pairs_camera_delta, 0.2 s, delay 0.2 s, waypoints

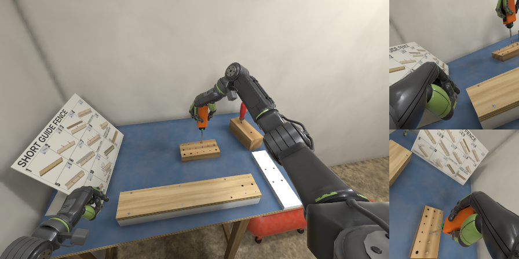R 34 -40 746, -3 76 65, -100 -8 5, 23, tips 1 25 122, 21 51 121, 2 75 126, -12 78 121, -29 66 109. L -286 225 580, 28 34 90, 16 91 -39, 0, tips 21 -44 80, 17 -48 124, 6 -44 75, -10 -40 66, -22 -38 59. Base. Camera 1448, 0 -78 -63

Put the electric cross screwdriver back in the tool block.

R: position x=+3 y=+11 z=+6 rotation rx=+0.1 ry=+0.0 rz=+0.0 grip=-14 thumb thumb_x=+10 thumb_y=+47 thumb_z=-22 index index_x=-1 index_y=+0 index_z=+0 middle middle_x=+3 middle_y=-29 middle_z=-11 ring ring_x=+1 ring_y=-8 ring_z=-1 little little_x=+5 little_y=-3 little_z=-1 | L: position x=-1 y=+0 z=+0 thumb thumb_x=+0 thumb_y=+0 thumb_z=+0 index index_x=-1 index_y=+0 index_z=+0 middle middle_x=+0 middle_y=+1 middle_z=+0 ring ring_x=+0 ring_y=+0 ring_z=+0 little little_x=+1 little_y=+0 little_z=+1 | base forward=+0 left=+0 turn_left=+0.0
